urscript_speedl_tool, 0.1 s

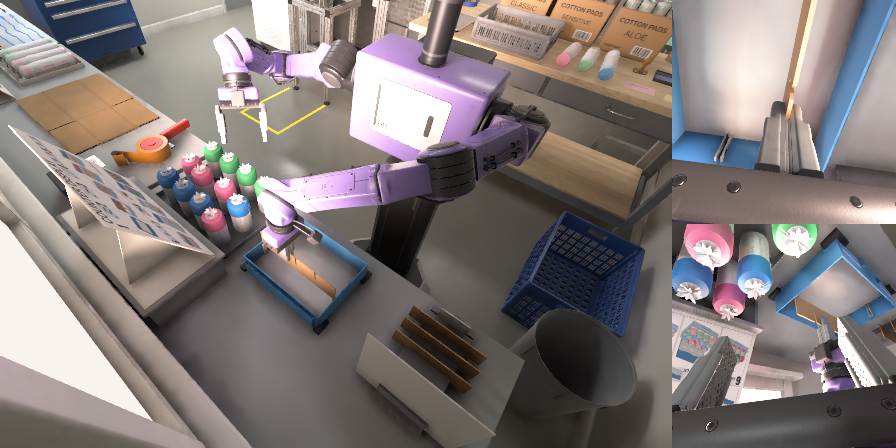R -216 532 723, 8 85 -52, 99 0 16, 94. L -95 712 479, 0 100 0, -64 0 -77, 2. Base. Camera 808, 4 77 63, 100 -5 0

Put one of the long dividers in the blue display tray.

speedl(in_tool([0.000, 0.000, 0.000, 0.00, 0.00, 0.00]), a=5) # right
rq_move(0) # right
speedl(in_tool([0.000, 0.000, 0.000, 0.00, 0.00, 0.00]), a=5) # left
rq_move(255) # left
set_base([0.000, 0.000, 0.00])
